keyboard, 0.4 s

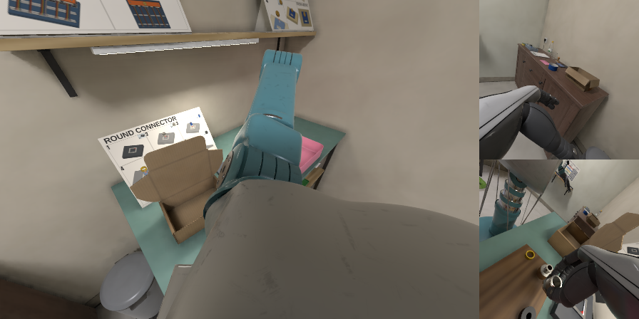R 53 486 543, 0 100 0, -73 0 -68, 17, tips 16 30 124, 24 62 125, 6 62 125. L -350 419 -253, -31 52 79, 90 -11 43, 96, tips 15 12 123, 21 -106 124, 4 -106 125. Base. Head -86 39. Camera 564, 0 63 77, 100 0 0

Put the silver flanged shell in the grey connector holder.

R> a42 r2 w22 q35 x15
